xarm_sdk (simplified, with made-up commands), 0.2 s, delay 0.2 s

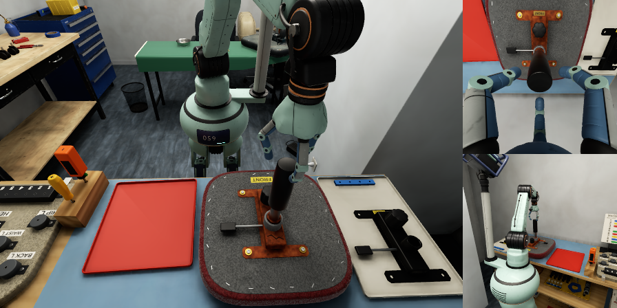R 537 188 353, 1 1 -100, 48 88 1, 70, tips 0 -43 146, 38 22 147, -38 21 147. Base. Camera 864 54 679, -73 3 -68, 2 100 1
arm.set_servo_cartesian([536.7, 187.7, 353.4, 179.4, 0.1, 151.3])
arm.set_gripper_position(422)
arm.move_thumb(0.0, -42.8, 146.5)
arm.move_index(37.8, 21.5, 146.7)
arm.move_middle(-37.8, 21.4, 146.7)
base.move(0.0, 0.0, 0.0)

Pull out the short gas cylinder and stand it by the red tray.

arm.set_servo_cartesian([536.8, 187.8, 297.0, 179.3, 0.2, 151.3])
arm.set_gripper_position(379)
arm.move_thumb(0.0, -39.9, 146.5)
arm.move_index(34.5, 20.0, 146.7)
arm.move_middle(-34.0, 19.9, 146.8)
base.move(-0.2, 0.2, 0.0)
